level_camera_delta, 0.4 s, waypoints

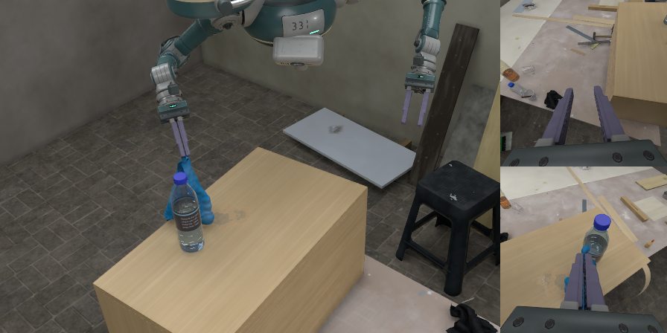R -245 926 1333, 23 64 -73, -95 0 -30, 2. L 389 966 1476, -29 64 -71, -92 0 38, 34. Camera 1549, -5 59 80, 100 8 0

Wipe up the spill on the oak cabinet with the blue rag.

R542566503500499500502 L500500500
